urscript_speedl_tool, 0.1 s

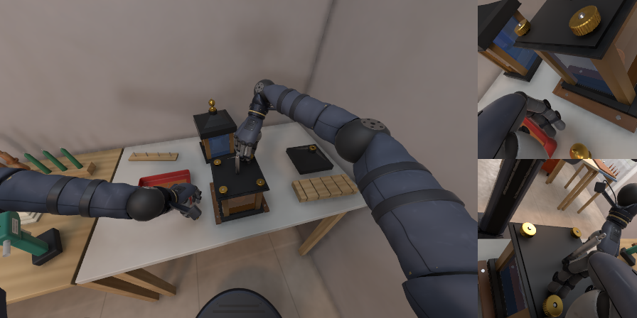R 40 408 429, -2 100 0, -52 -1 -85, 31, tips 15 24 124, 24 70 126, 6 70 125, -10 40 66, -22 39 60. L -161 511 279, -1 100 0, -26 0 -97, 40, tips 15 -19 124, 24 -74 125, 6 -74 125, -10 -40 66, -21 -39 60. Base. Head 0 45. Camera 588, 0 70 71, 100 0 0

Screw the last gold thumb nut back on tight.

speedl(in_tool([0.000, 0.000, 0.000, -0.01, -0.02, -1.24]), a=5) # right
rq_move(195) # right
set_thumb([-0.001, 0.020, 0.000]) # right
set_index([0.000, -0.030, 0.000]) # right
set_middle([0.000, -0.026, 0.000]) # right
set_ring([0.000, 0.000, 0.000]) # right
set_little([0.000, 0.000, 0.000]) # right
speedl(in_tool([0.000, 0.000, 0.000, 0.00, 0.00, 0.00]), a=5) # left
rq_move(150) # left
set_thumb([0.000, 0.000, 0.000]) # left
set_index([0.000, 0.000, 0.000]) # left
set_middle([0.000, 0.000, 0.000]) # left
set_ring([0.000, 0.000, 0.000]) # left
set_little([0.000, 0.000, 0.000]) # left
set_base([0.000, 0.000, 0.00])
set_head([0.00, 0.00])
